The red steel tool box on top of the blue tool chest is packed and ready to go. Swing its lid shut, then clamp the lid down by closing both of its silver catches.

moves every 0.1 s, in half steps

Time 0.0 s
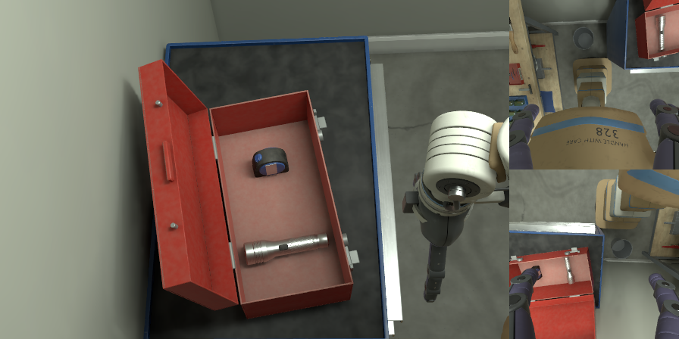C565 R539703319500600500498500400126t500426646i500574647e582638357 L524679262500600500502500600126t500575646i500426647e557641208

R503498497t500501500i500499500 L503498497
R492500503502502505500t500512500i500488500
R474504512506504511500e487502499
R452510520512506520500t500511499i500489499e477504500
R434514528516508525500t500507499i500490499e470504499
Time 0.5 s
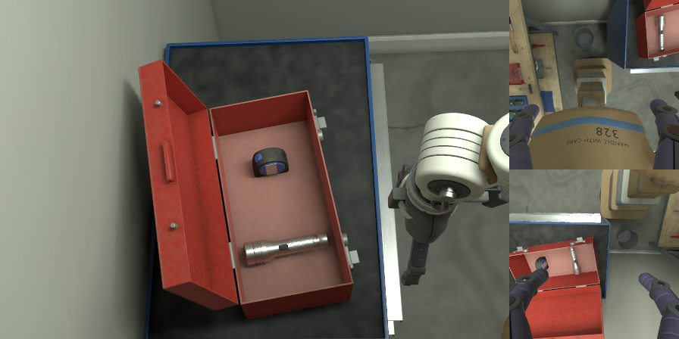C565 R532705323491599505494505400105t500439646i500561647e580639357 L524679262500600500502500600126t500575646i500426647e557641208

R422518536518510531500t500506500i500489500e468506500
R417520539519512535500t500506500i500488500e467508502
R416520541520512538500t500506500i500488500e467510502
R414520540519510539500t500507500i500488500e463512503
R414518540517510539500t500507500i500488500e458516503
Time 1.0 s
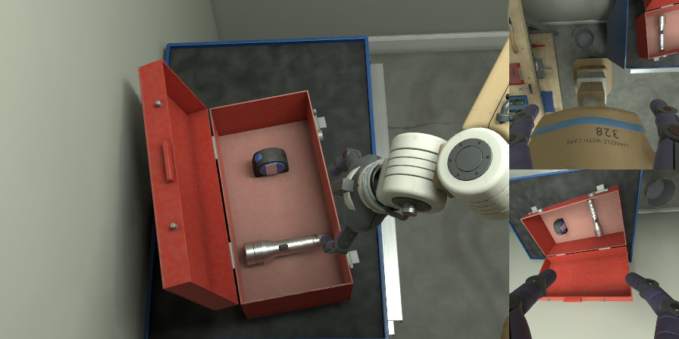C565 R509710334464590522481517403079t500448646i500543647e571641357 L524679262500600500502500600126t500575646i500426647e557641208

R414520540517510539500t500508500i500488500e452520503
R413520542517510539500t500508500i500488500e445526503
R411520541517510541500t500508500i500495500e441532503
R414520540515508540500t500508500i500495500e440536505
R415522538515508540500t500511500e438542504
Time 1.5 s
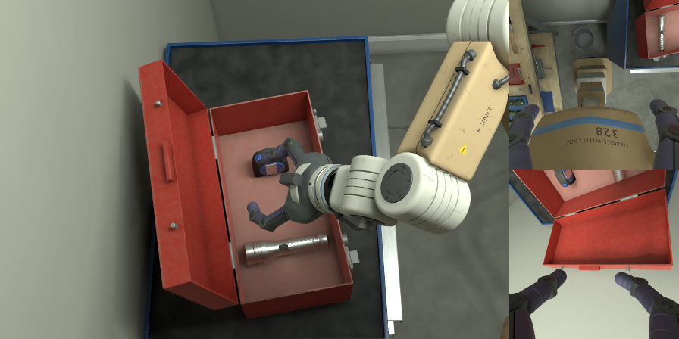C565 R485716346440571537467521408055t500461646i500532647e557648358 L523679262500600500502500600126t500575646i500426647e557641208

R414522540514508542500t500502500i500495499e435550503
R413522542514506542500t500510499i500482496e433560502
R416520541515506540500t500503500i500496500e438562506
R424518537512504537500t500512498i500488497e445562503
R438514528509502531500t500501501i500509502e458552503
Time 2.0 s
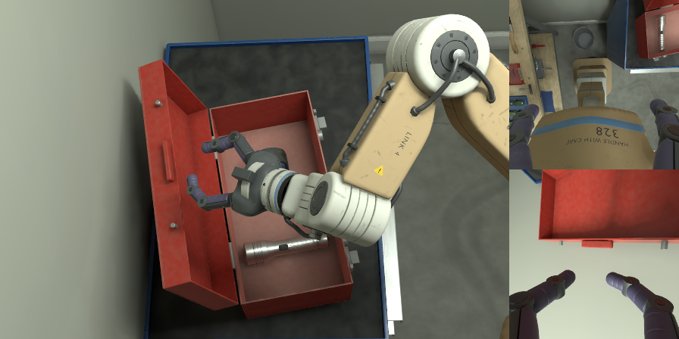C565 R462721356424544548455518412032t500472645i500520645e542661359 L523679262500600500502500600126t500575646i500426647e557641208

R453510521508502524500e469542503
R474506512504502517500
R492500503
hold
R503496497
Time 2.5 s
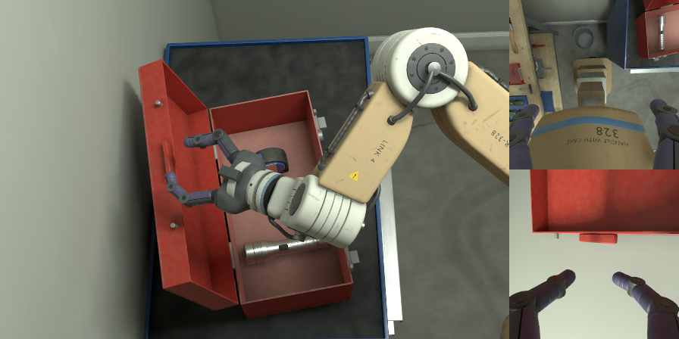C565 R457723359421535550453516413043t500470647i500529647e538667359 L524679262500600500502500600126t500575646i500426647e557640208

hold
R490504503
R471516508
R462530515
R461544517
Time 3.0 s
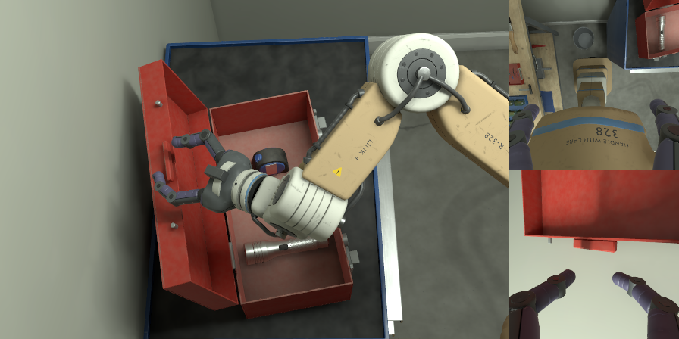C565 R451728362421535550453516413043t500470647i500530647e536670359 L523679262500600500502500600126t500575646i500426647e557641208

R475546514
R496538505
R515522499498498499500
R526504499494500500500
R538492502487502499500
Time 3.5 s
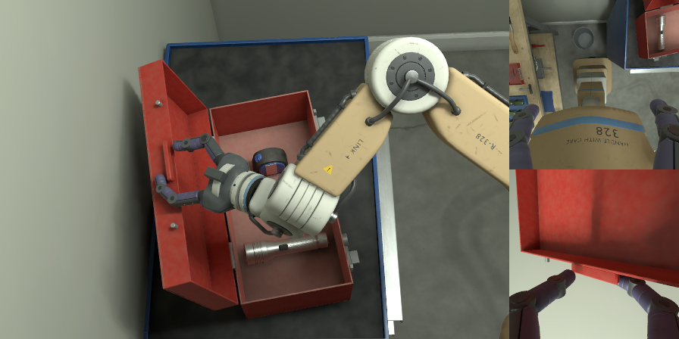C565 R450735364421536549453514413043t500470647i500530647e535675361 L523679262500600500502500600126t500575646i500426647e557640208

R550484504481504499500
R571484510473504498500
R589484513467502498500
R603492516463498501500e607506590
R611504519463492503500i500497499e633546605
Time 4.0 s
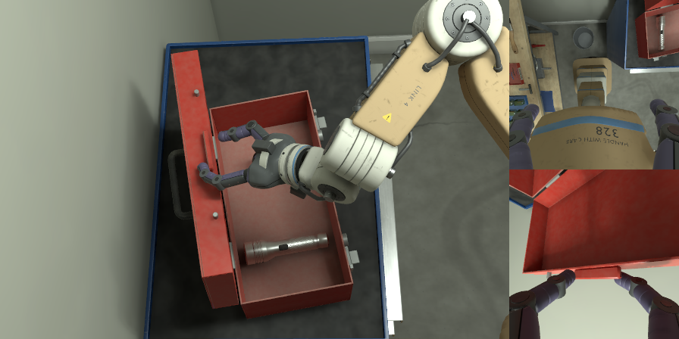C565 R471733367421549537452490413045t500470647i500532647e552672377 L524679262500600500502500600126t500575646i500426647e557641208

R607518517466488504500e653604610
R592524516474484507500
R582528514479482509500
R576536508482480513500
R574544509484480513500i500501500e667700461
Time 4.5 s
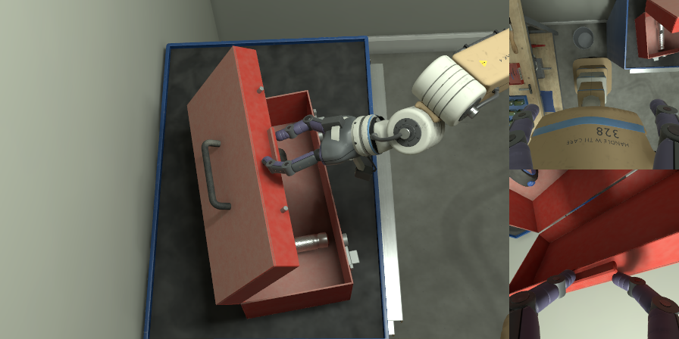C565 R492740371414549516466469411043t500470647i500529646e593711395 L524679262500600500502500600126t500575646i500426647e557641208

R576552514488478515500e661680416
R579568517490476515500t500500499i500502501e650652384
R577582517491474518500
R569590516495474518500
R553588514498476516500
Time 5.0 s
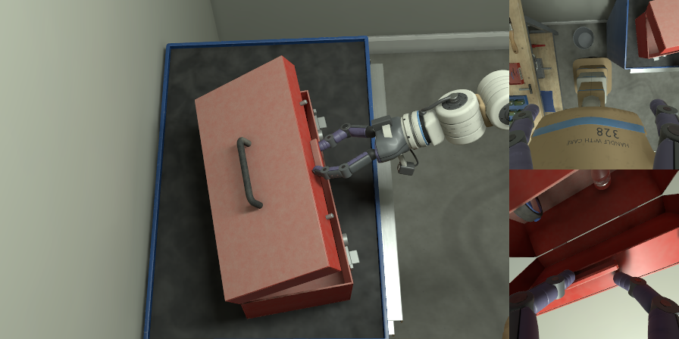C565 R510758375407537493490458410045t500469646i500531647e627745369 L524679262500600500502500600126t500575646i500426647e556641208

R539582509499478513500
R530574505500482511500
R520564503498484510500i500499500
R515554501499488508500
R509544499500490504500
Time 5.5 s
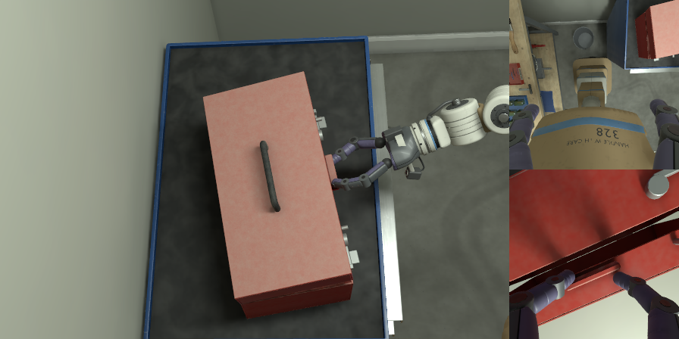C565 R518778377406527477509456411045t500469646i500530647e630749362 L523679262500600500503500600126t500575646i500426647e556641208

R507534498501492503500
R503522499499494502500t500501501
R501514498499496502500
hold
hold
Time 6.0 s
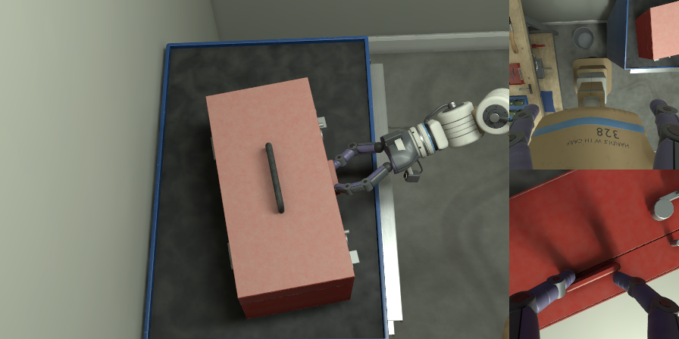C565 R518784377407525473514456411044t500469647i500530647e627750363 L524679262500600500502500600126t500575646i500426647e556641208

R501496496t500501500
hold
R503498497t500500499i500502500
R511498498t500499499
R521498502502498501500
R529504509507498498500t500499500
R528514517513498494500
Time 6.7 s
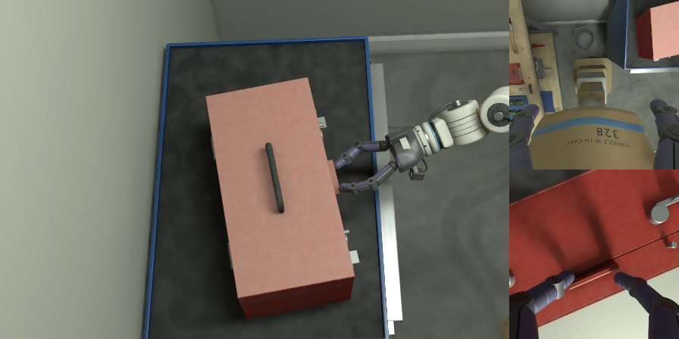C565 R521784378407526473514458410047t500468646i500531647e629748363 L523679262500600500502500600126t500575646i500426647e557641208

R519522524523498492500
R506530530532498489500
R495538536537496486500
R487542540537496486500
R483546545537496486500
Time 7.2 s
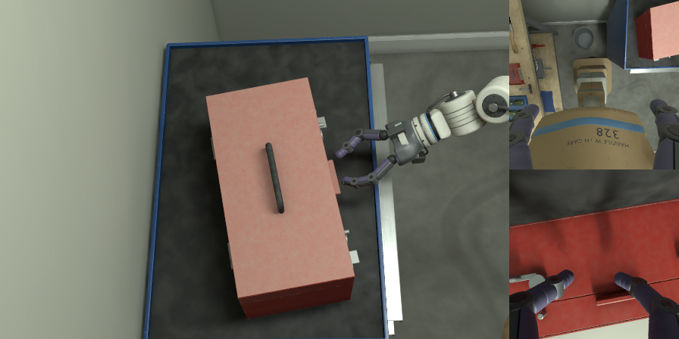C565 R522794387411541479514482403047t500468646i500531647e627745369 L523679262500600500502500600126t500575646i500426647e556641208

R481544550534498489500
R477532560526498493500
R477514566515500495500
R482484559
R491458541502502501500
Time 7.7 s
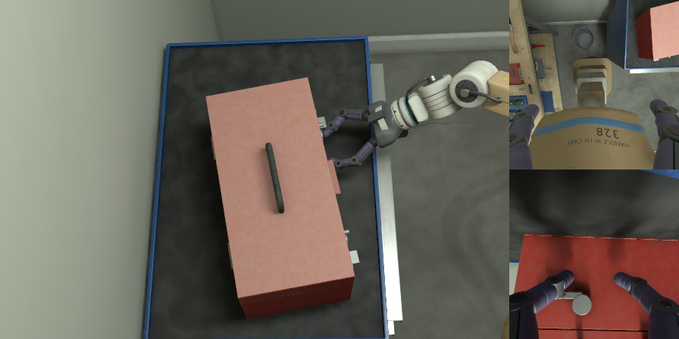C565 R516801401414549486516499401047t500468646i500532647e616742378 L523679262500600500502500600126t500575646i500426647e557641208

R496442522500500504500
R500438506500500506500
R502440494500500506500
R502450488500500506500
R501460485500500506500
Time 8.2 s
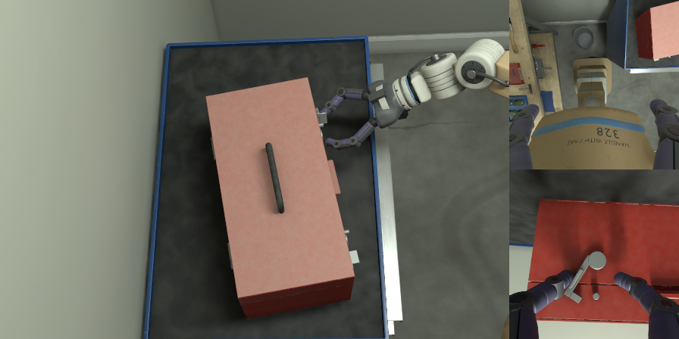C565 R515788405412546487515500401047t500468646i500532647e619738379 L524679262500600500502500600126t500575646i500426647e557641208

R501472487
R500484496
R499490504
hold
hold
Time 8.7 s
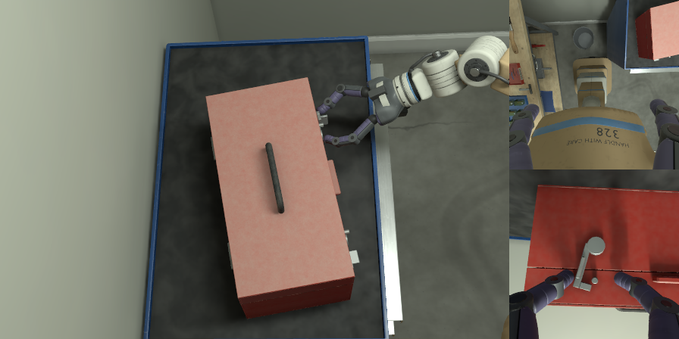C565 R515783404411544486515500401047t500468646i500532647e619738379 L523679262500600500502500600126t500575646i500426647e557641208

hold
L504498495
hold
R504494495
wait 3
R500494500t500505500i500495500
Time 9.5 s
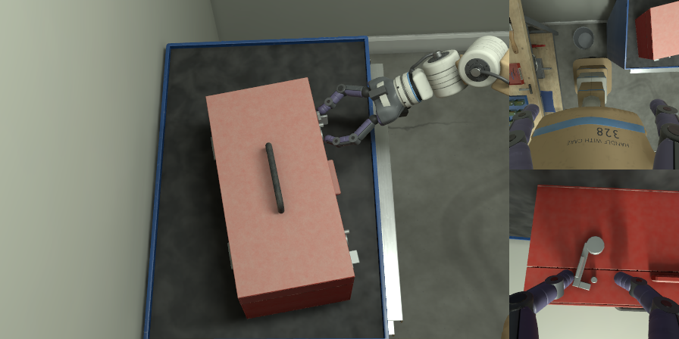C565 R515783404411544486515500401047t500468646i500532647e620738379 L524679262500600500502500600126t500575646i500426647e557641208

R496494505
Rt500505500i500495500
Rt500505500i500495500
Rt500505500i500495500
Rt500501500i500495500
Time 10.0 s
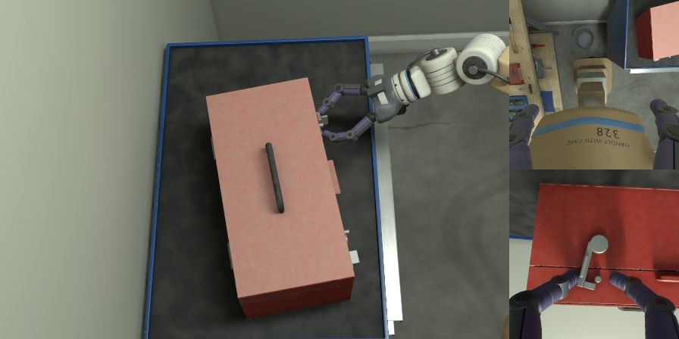C565 R514783405411544486515500401035t500474646i500525647e619737380 L523679262500600500502500600126t500575646i500426647e557641208

R501496496t500498500i500495500
Ri500495500
R499496497i500495500
Ri500495500
Ri500495500
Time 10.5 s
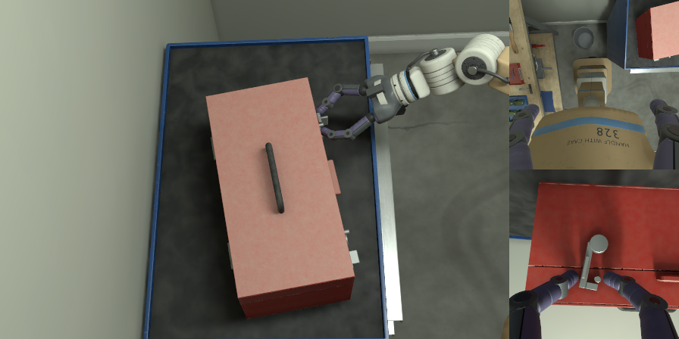C565 R514783405411544486515500401028t500473646i500518647e618737380 L523679262500600500502500600126t500575646i500426647e557641208

Ri500495500
Ri500495500
Rt500503500i500496499
Rt500510497i500486494
R501496498t500519493i500474486
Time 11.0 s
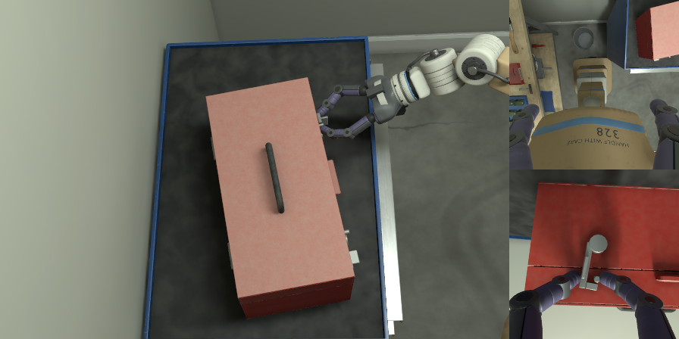C565 R514783405411544486515500401018t500478645i500513646e619737380 L523679262500600500502500600126t500575646i500426647e557641208

Rt500523490i500467480
Rt500519492i500468480
Rt500517493i500466480
Rt500515494i500466480
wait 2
R509494504t500512496i500474486
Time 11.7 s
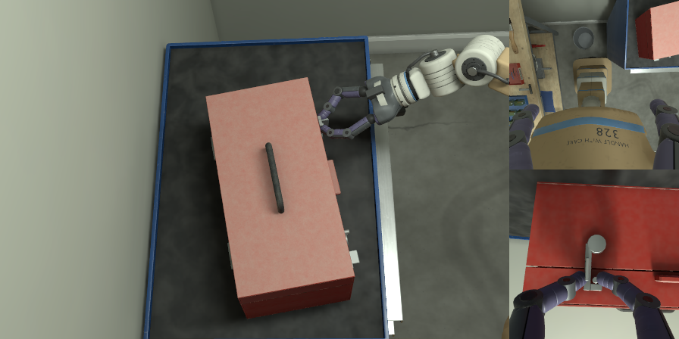C565 R514783404411544486515500401010t500484643i500510646e618737380 L524679262500600500502500600126t500575646i500426647e557641208

R520496503t500504499i500491496
R540500496t500499500i500501500
R554506478t500497499i500503500
R548520441501500498500t500496499i500508501
R530532411501498496500t500485501i500521501
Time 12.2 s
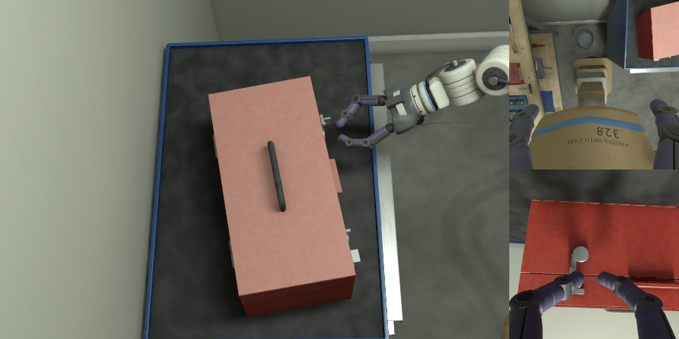C565 R523786398412545487515501401018t500479643i500514646e626738375 L524679262500600500503500600126t500575646i500426647e557641208

R514538396500498496500t500488502i500519501e531538448
R507540393500498496500t500492502
R503538398500500496500t500498501
R503536403501500496500i500503500
R504534401501500496500
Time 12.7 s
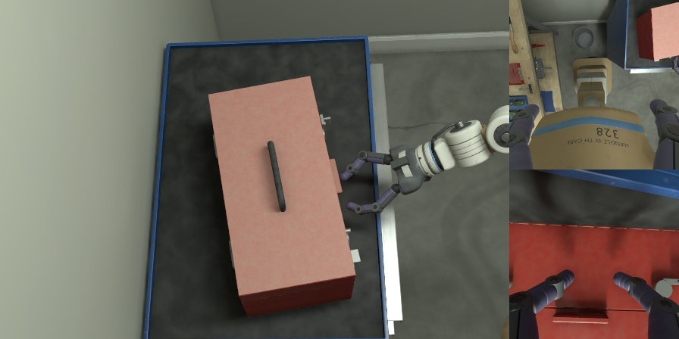C565 R524797372414549487515501401046t500468646i500531647e633748360 L523679262500600500502500600126t500575646i500426647e556641208

R506530401501498496500
R505520403
R504508412
R503484426499500502500
R504462450
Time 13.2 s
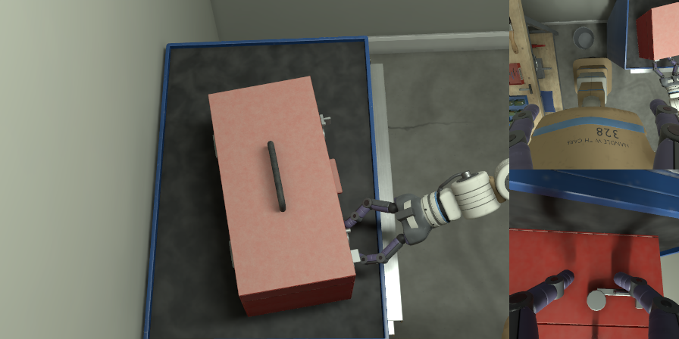C565 R525799350414550487515501401046t500468646i500531647e637753347 L523679262500600500502500600126t500575646i500426647e556641208

R504448472499500504500
R503442486498498506500
R501442498499498508500
R498448506499500508500
R497460507
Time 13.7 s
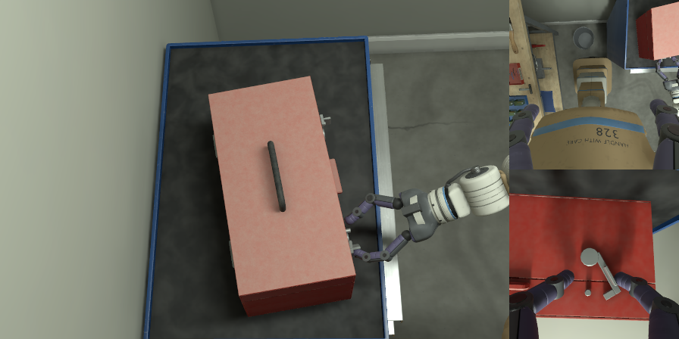C565 R524786349412545486515500401047t500468646i500532647e641749348 L524679262500600500502500600126t500575646i500426647e556641208

R497470507499500504500
R500482500
R500490494
R501494492
hold
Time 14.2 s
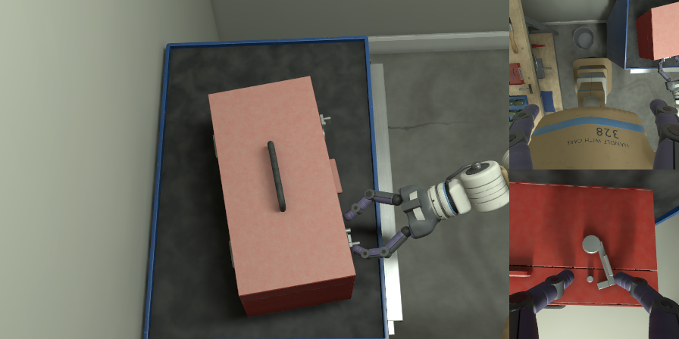C565 R524783349411544486516500401047t500468646i500532647e641748349 L524679262500600500502500600126t500575646i500426647e556641208

hold
R503498497
Rt500505500i500495500
R501498496
R500498496500502500500i500495500
R500498496t500505500i500499500
Ri500501500
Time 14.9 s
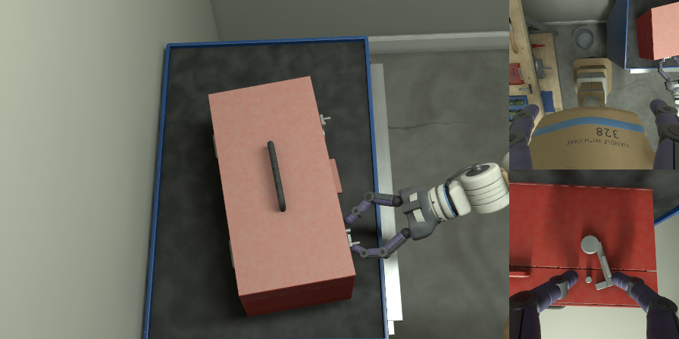C565 R524783349411544487515500401039t500473646i500528647e641749349 L524679262500600500502500600126t500575646i500426647e556641208

Rt500505500i500501500
Rt500504500
Rt500504500
R499496497t500504500
Rt500504500
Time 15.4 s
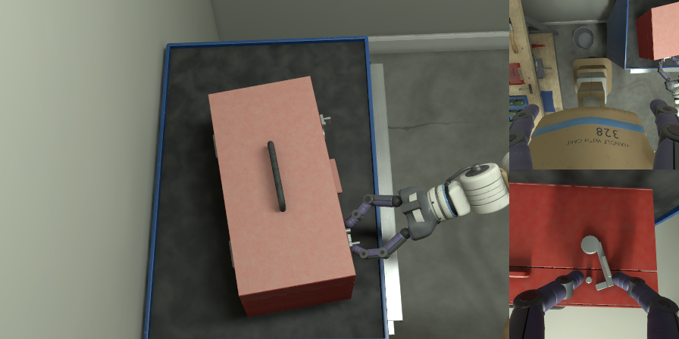C565 R523783349411544487515500401032t500480646i500529647e640749349 L524679262500600500502500600126t500575646i500426647e556641208

Rt500504500
Rt500504500
Rt500503499i500494499
R500496496t500508497i500484496
Rt500510496i500482495
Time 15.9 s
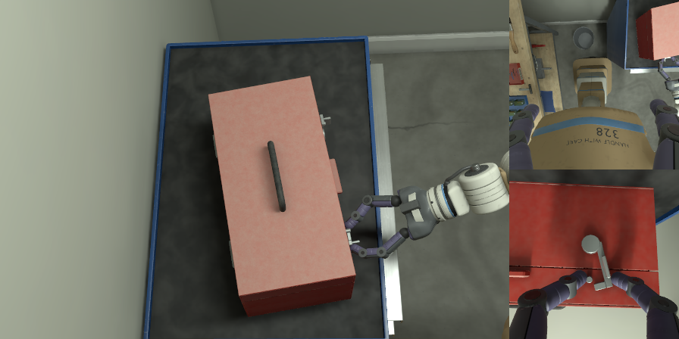C565 R523783349411544487515500401028t500484646i500528646e640749349 L524679262500600500502500600126t500575646i500426647e556641208

Rt500512495i500484495
Rt500514495i500487496
Rt500516493i500485495
R502496494t500518492i500482493
R502496494501500503500t500520490i500479491
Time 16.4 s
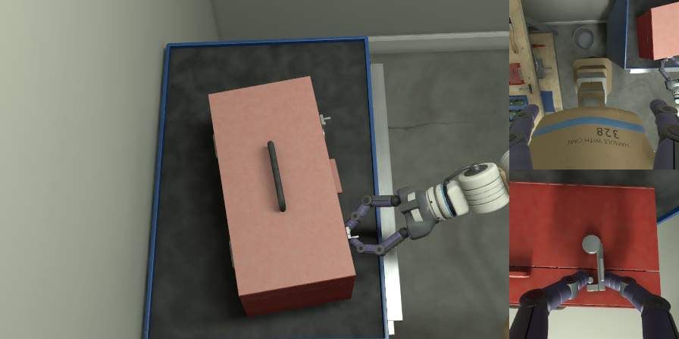C565 R523783349411544487515500401015t500486645i500517644e640749349 L524679262500600500502500600126t500575646i500426647e556641208

Rt500522488i500477489
Rt500523488i500476489
R503496493500500500500i500479490
R503496493i500481491
Rt500522488i500477489
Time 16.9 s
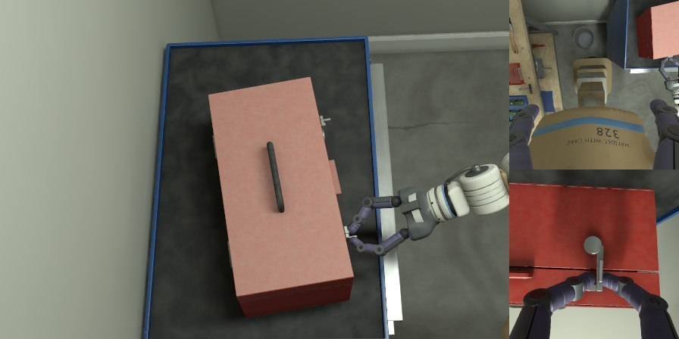C565 R523783349411544487514500401005t500493642i500514643e640749348 L524679262500600500502500600126t500575646i500426647e556641208

Rt500517492i500473487
hold
hold
R506496496t500516492i500476488
R513494499t500507497i500489496
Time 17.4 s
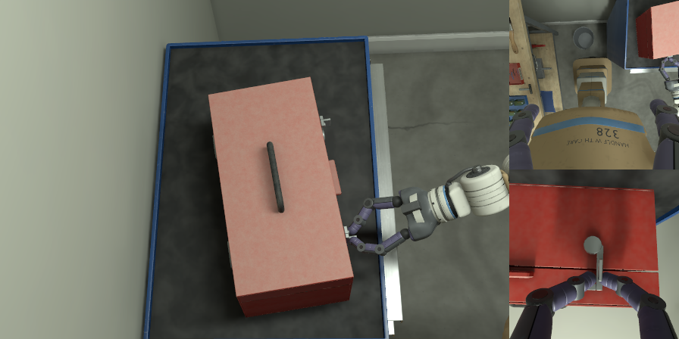C565 R523783349411544488513500401003t500494643i500514645e641749347 L524679262500600500502500600126t500575646i500426647e556641208

R532490506t500500499i500501500e522476493
R551484517t500497499i500503500e532470482
R561478541t500496499i500505499e529472479
R559476563t500480502i500516500e517484483
R552476576t500468503i500528501e505496493
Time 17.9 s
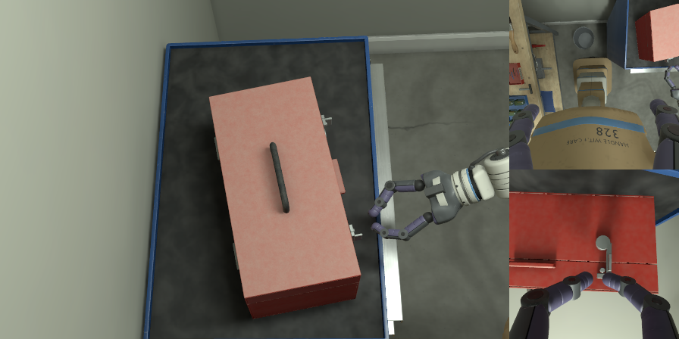C565 R535780357411544487514500401016t500488643i500520645e647743343 L524679262500600500502500600126t500575646i500426647e557641208

R544478575t500468503i500529502e496506500
R536480563t500476501i500519501e492510505
R527482547t500487500e490508509
R515488523i500503500e493504508
hold
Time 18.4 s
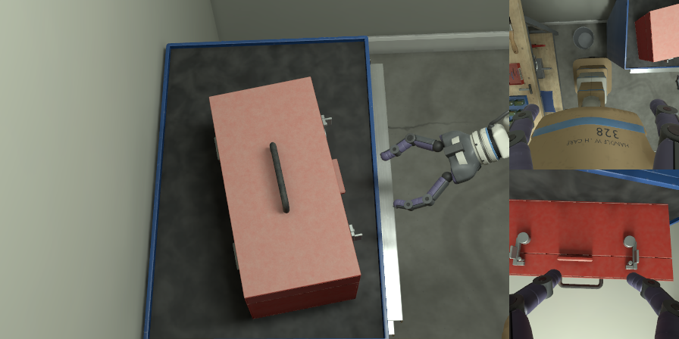C565 R543776371411544487514500401078t500452646i500547647e646745344 L524679262500600500503500600126t500575646i500426647e556641208

hold
hold
hold
hold
R501498498
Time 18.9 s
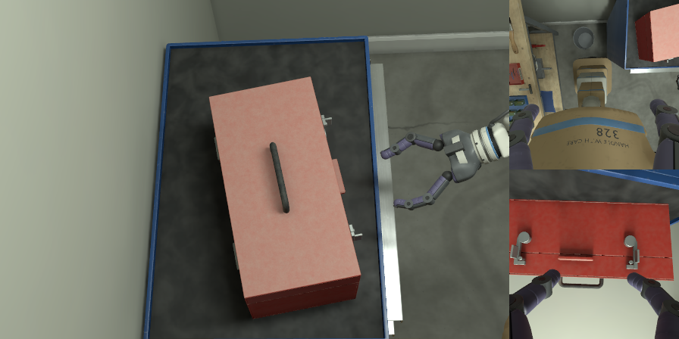C565 R543776371411544487514500401079t500452646i500547647e646745344 L524679262500600500502500600126t500575646i500426647e556641208

hold
hold
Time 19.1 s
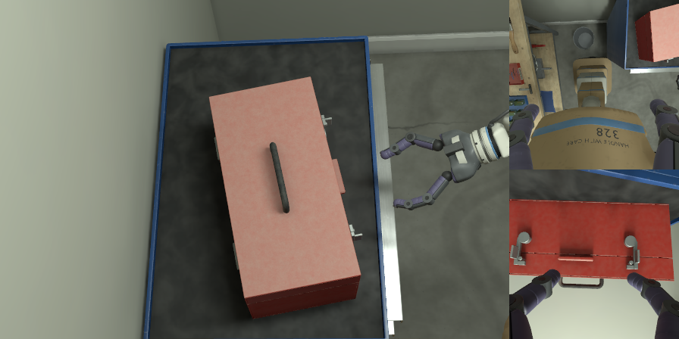C565 R542776371411544487514500401079t500452646i500547647e646745344 L524679262500600500502500600126t500575646i500426647e556641208

hold
hold
hold
hold
hold
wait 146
done
